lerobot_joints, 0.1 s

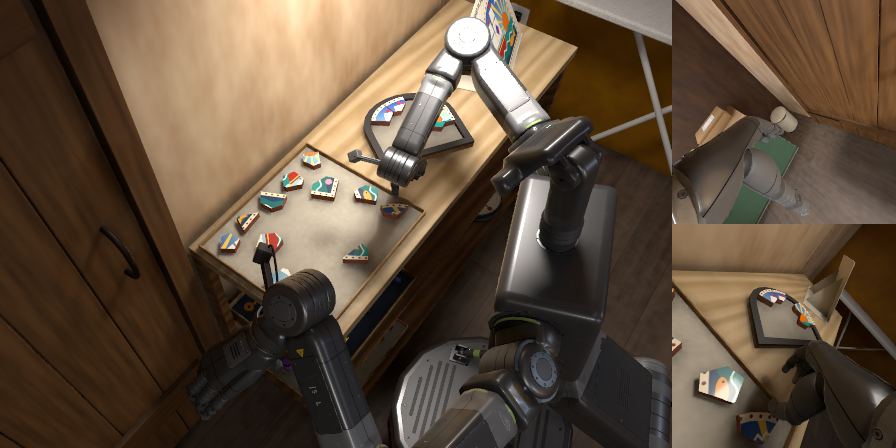R joints 119 42 -123 128 87 -105 171, 367 -273 61, 0 -4 -100, -2 -100 4, 29, tips 15 16 124, 15 77 125, 6 43 74, -10 40 66, -21 39 59. L joints 130 64 -80 101 75 -116 66, 448 398 364, 0 -1 -100, -76 -65 0, 96, tips 15 12 123, 21 -106 124, 4 -106 125, -13 -107 122, -28 -104 102. Torso joints 213. Base. Camera 189 665 1240, 20 -54 -82, -95 -33 -1
{"right_j1.pos": 119.2, "right_j2.pos": 42.5, "right_j3.pos": -123.0, "right_j4.pos": 127.5, "right_j5.pos": 86.7, "right_j6.pos": -105.1, "right_j7.pos": 171.4, "right_grip.pos": 30, "right_thumb_x.pos": 15.1, "right_thumb_y.pos": 16.2, "right_thumb_z.pos": 124.2, "right_index_x.pos": 15.1, "right_index_y.pos": 77.3, "right_index_z.pos": 125.4, "right_middle_x.pos": 6.3, "right_middle_y.pos": 43.4, "right_middle_z.pos": 74.1, "right_ring_x.pos": -9.8, "right_ring_y.pos": 40.1, "right_ring_z.pos": 66.0, "right_little_x.pos": -21.5, "right_little_y.pos": 39.2, "right_little_z.pos": 59.2, "left_j1.pos": 130.2, "left_j2.pos": 63.7, "left_j3.pos": -79.6, "left_j4.pos": 101.2, "left_j5.pos": 74.5, "left_j6.pos": -115.9, "left_j7.pos": 65.7, "left_grip.pos": 100, "left_thumb_x.pos": 15.0, "left_thumb_y.pos": 12.0, "left_thumb_z.pos": 123.1, "left_index_x.pos": 21.1, "left_index_y.pos": -105.7, "left_index_z.pos": 124.2, "left_middle_x.pos": 4.0, "left_middle_y.pos": -106.2, "left_middle_z.pos": 125.3, "left_ring_x.pos": -12.5, "left_ring_y.pos": -106.9, "left_ring_z.pos": 121.5, "left_little_x.pos": -28.1, "left_little_y.pos": -104.4, "left_little_z.pos": 102.2, "t1.pos": 212.7, "forward.pos": 0.0, "left.pos": 0.0, "turn_left.pos": 0.0}

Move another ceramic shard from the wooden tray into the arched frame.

{"right_j1.pos": 116.2, "right_j2.pos": 36.1, "right_j3.pos": -120.3, "right_j4.pos": 129.0, "right_j5.pos": 85.0, "right_j6.pos": -102.9, "right_j7.pos": 171.3, "right_grip.pos": 31, "right_thumb_x.pos": 15.0, "right_thumb_y.pos": 16.3, "right_thumb_z.pos": 124.2, "right_index_x.pos": 15.2, "right_index_y.pos": 77.3, "right_index_z.pos": 125.3, "right_middle_x.pos": 6.3, "right_middle_y.pos": 43.5, "right_middle_z.pos": 73.5, "right_ring_x.pos": -9.8, "right_ring_y.pos": 40.6, "right_ring_z.pos": 66.2, "right_little_x.pos": -21.2, "right_little_y.pos": 39.3, "right_little_z.pos": 59.1, "left_j1.pos": 130.1, "left_j2.pos": 63.7, "left_j3.pos": -79.6, "left_j4.pos": 101.3, "left_j5.pos": 74.5, "left_j6.pos": -115.8, "left_j7.pos": 65.8, "left_grip.pos": 100, "left_thumb_x.pos": 15.0, "left_thumb_y.pos": 12.0, "left_thumb_z.pos": 123.1, "left_index_x.pos": 21.1, "left_index_y.pos": -105.7, "left_index_z.pos": 124.2, "left_middle_x.pos": 4.0, "left_middle_y.pos": -106.2, "left_middle_z.pos": 125.3, "left_ring_x.pos": -12.5, "left_ring_y.pos": -106.9, "left_ring_z.pos": 121.5, "left_little_x.pos": -28.1, "left_little_y.pos": -104.4, "left_little_z.pos": 102.2, "t1.pos": 213.2, "forward.pos": 0.0, "left.pos": 0.0, "turn_left.pos": 0.0}
